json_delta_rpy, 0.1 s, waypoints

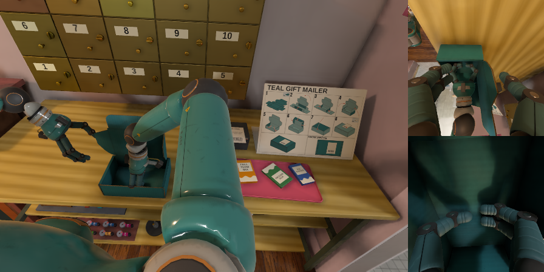R 489 0 2, -2 12 -99, -100 0 2, 12, tips 0 -15 129, 12 14 129, -12 14 130. L 525 163 142, 10 -58 -81, 100 3 9, 85, tips 0 52 145, 12 -51 146, -12 -51 147. Base. Camera 28 -230 651, 75 0 -66, 3 -100 4

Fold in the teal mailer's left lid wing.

{"right": {"position": {"x": -0.5, "y": -0.4, "z": -9.7}, "rotation": {"roll": -0.1, "pitch": 0.1, "yaw": 0.2}, "grip": 0.14, "thumb": {"thumb_x": 0.0, "thumb_y": -4.0, "thumb_z": 3.9}, "index": {"index_x": 0.0, "index_y": 4.1, "index_z": 6.9}, "middle": {"middle_x": 0.0, "middle_y": 1.1, "middle_z": 0.1}}, "left": {"position": {"x": -9.5, "y": -15.3, "z": 0.0}, "rotation": {"roll": -2.7, "pitch": 0.3, "yaw": -0.1}, "thumb": {"thumb_x": 0.0, "thumb_y": 0.2, "thumb_z": 0.0}, "index": {"index_x": 0.0, "index_y": 0.5, "index_z": 0.2}, "middle": {"middle_x": 0.0, "middle_y": -0.1, "middle_z": 0.0}}, "base": {"forward": 0.0, "left": 0.1, "turn_left": 0.0}}
